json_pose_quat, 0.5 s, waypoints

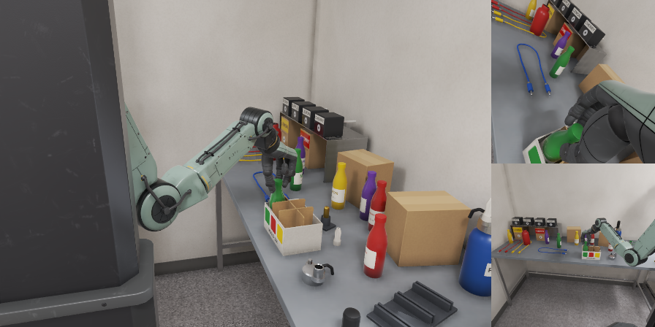R 439 -486 160, 4 -5 -100, 63 -78 6, 30, tips 19 32 148, 31 81 150, 7 82 149, -14 50 70. Base. Camera -533 -154 590, 92 -22 -33, -23 -97 0
{"arm": {"position": [0.439, -0.486, 0.160], "rotation": [0.030, 0.943, 0.332, 0.010], "gripper": 0.030, "thumb": [0.019, 0.032, 0.148], "index": [0.031, 0.081, 0.150], "middle": [0.007, 0.082, 0.149], "ring": [-0.014, 0.050, 0.070]}, "base": [0.000, 0.000, 0.000]}

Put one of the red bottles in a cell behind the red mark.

{"arm": {"position": [0.433, -0.489, 0.198], "rotation": [0.028, 0.945, 0.326, 0.009], "gripper": 0.039, "thumb": [0.019, 0.028, 0.148], "index": [0.031, 0.085, 0.150], "middle": [0.008, 0.085, 0.150], "ring": [-0.014, 0.049, 0.079]}}
